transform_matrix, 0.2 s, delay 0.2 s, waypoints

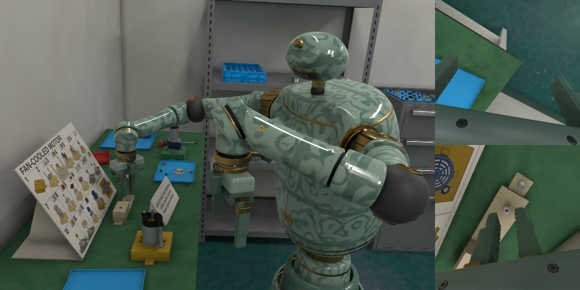R 588 -368 43, -1 0 -100, -91 -42 1, 19. L 480 287 269, 0 0 -100, 0 100 0, 110. Base. Camera 749 907 672, -34 -88 -33, -94 34 5
right matrix: 0.415 -0.910 -0.006 0.588 -0.910 -0.415 -0.003 -0.368 0.000 0.007 -1.000 0.043; gripper: 0.019
left matrix: -1.000 -0.001 -0.001 0.480 -0.001 1.000 -0.001 0.287 0.001 -0.001 -1.000 0.269; gripper: 0.110
base: 0.000 0.000 0.000

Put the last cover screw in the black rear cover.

right matrix: 0.401 -0.916 -0.001 0.589 -0.916 -0.401 -0.005 -0.368 0.004 0.002 -1.000 0.023
left matrix: -1.000 -0.001 0.000 0.480 -0.001 1.000 -0.001 0.287 0.000 -0.001 -1.000 0.269
base: 0.000 0.000 0.001
